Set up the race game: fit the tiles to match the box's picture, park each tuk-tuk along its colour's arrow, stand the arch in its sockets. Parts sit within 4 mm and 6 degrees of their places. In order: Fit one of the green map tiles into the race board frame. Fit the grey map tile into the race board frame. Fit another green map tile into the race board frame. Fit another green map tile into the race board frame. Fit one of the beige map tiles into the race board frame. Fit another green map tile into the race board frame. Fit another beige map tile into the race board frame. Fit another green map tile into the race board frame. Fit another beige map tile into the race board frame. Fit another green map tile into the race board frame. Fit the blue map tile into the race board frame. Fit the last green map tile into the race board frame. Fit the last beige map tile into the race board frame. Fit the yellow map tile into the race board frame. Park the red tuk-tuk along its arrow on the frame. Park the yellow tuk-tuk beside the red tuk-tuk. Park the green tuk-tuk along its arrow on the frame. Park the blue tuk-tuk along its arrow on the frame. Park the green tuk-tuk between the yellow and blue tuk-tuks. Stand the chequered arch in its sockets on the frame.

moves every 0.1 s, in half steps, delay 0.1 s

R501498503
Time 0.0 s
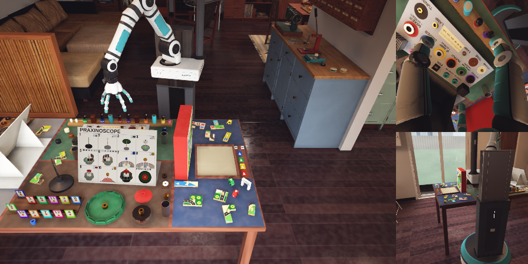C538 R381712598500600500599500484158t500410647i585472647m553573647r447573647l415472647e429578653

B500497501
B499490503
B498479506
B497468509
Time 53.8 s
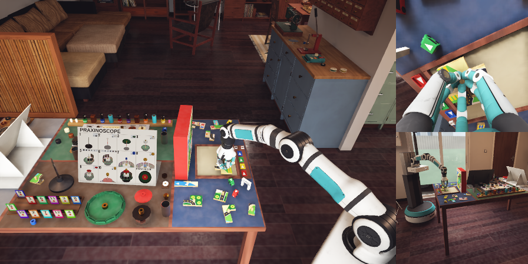C538 R543763517500600500479500598007t500489646i510497646m507509646r493509646l490496646e595660439

Rt498512493
R501498498t498512493
R499498497t498512493
R497500497501502498500t498512493
R497506497t498512493
R499512497501502498500t498512493
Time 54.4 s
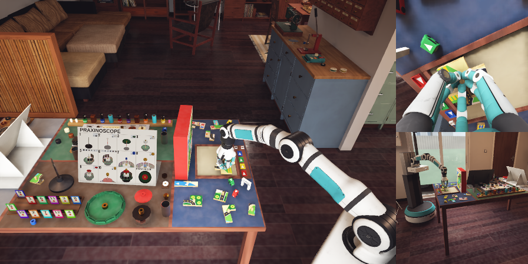C538 R543763517500600500480500598007t500489646i510497646m507509646r493509646l490496646e595661439

R503512499t498512493
R503508499t498512493
R503502499t498512493
R503502499t498512493
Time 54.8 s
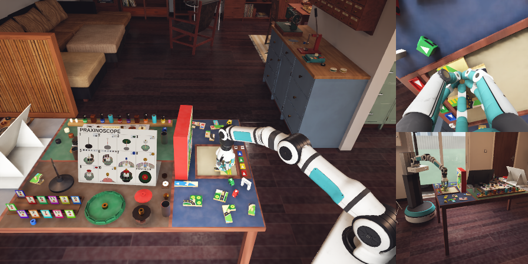C538 R542766517501600501481500598007t500489646i510497646m507509646r493509646l490496646e595663439

Rt498512493
R501502498t498512493
Rt498512493
Rt498512493
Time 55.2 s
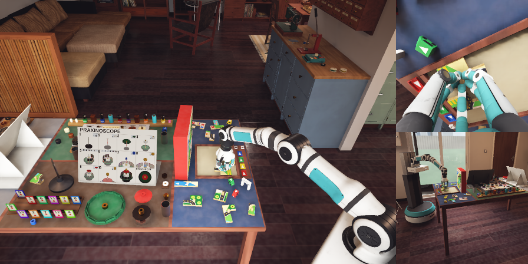C538 R542767517501600501481500598007t500489646i510497646m507509646r493509646l490496646e595663439

Rt498512493
Rt498512493
Rt498510495i487504492m492489492r509488491l516505490
Rt499504498i495502497m497496497r503495497l506502496
Rt500499500i501500500m500501500r499500500l499500500
hold
Rt500499500m500500499r500500499
Rt500499500i501500500m501500500r500500499l500500499
Rt500497500i503499500m502502500r499502500l498499500
Rr499502500l498499500
Rt500497500i503499500m502502500l498499500
Rr499501500l498499500
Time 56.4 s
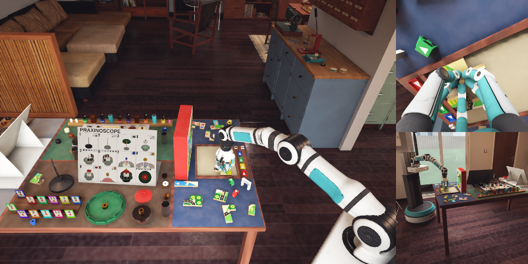C538 R542767517501600501481500598013t500486646i513496646m509512646r491512646l487496646e594663439

R503498499t500498500i502499500
R503484499
R501464496t500497500i503499500m502502500r499502500l498499500
R496432481500498500500t500497500i503499500m502503500r498503500l497499500
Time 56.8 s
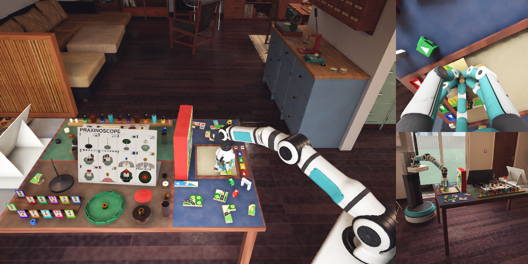C538 R542765517501600501481500598016t500484646i515495646m510513646r491513646l485495646e595663439

R489412462500494500500l497499500
R479404436500486500500
R473412415498478499500t500499501i501500501
R468418404498472499500
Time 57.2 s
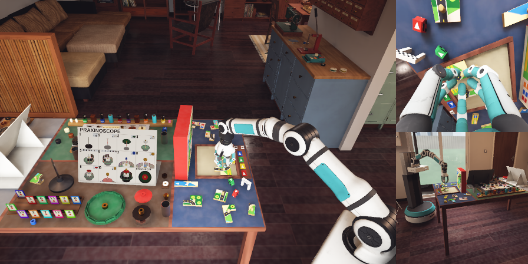C538 R539748507501600501474499597022t500481646i518494646m512515646r489515646l482494646e595647433

R467420402497466501500
R467420402497462501500
R469422402500462500500
R468422404500462500500
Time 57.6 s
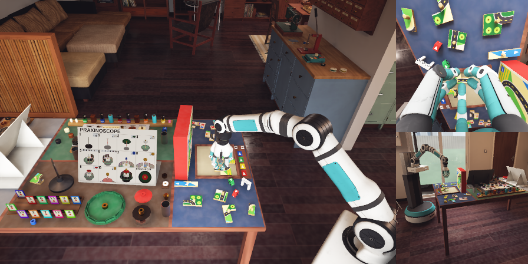C538 R531731487500600501450500587023t500480647i519494647m512515646r489515646l482494646e595628420

R468422404498462499500
R468422404498462499500
R467422402498462499500
R469420402497462501500
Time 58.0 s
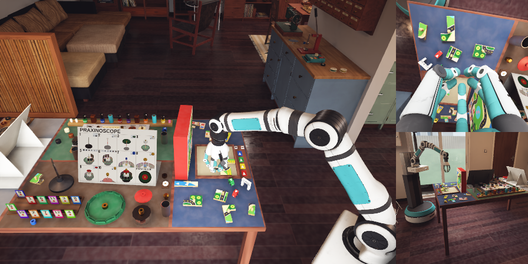C538 R524715466500600501428500570023t500480647i519494647m512515646r489515646l482494646e597616407

R468422404497462501500
R469424407498462499500
R470428411498462499500
R478440429499466502500
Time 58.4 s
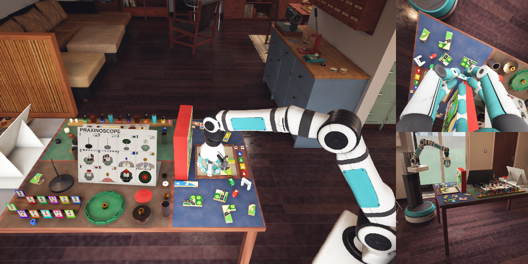C538 R516699446500600501412500547023t500480647i519494647m512515646r489515646l482494646e600609395

R485456449499472502500
R492474469498482499500
R498486484498488499500
R501494492
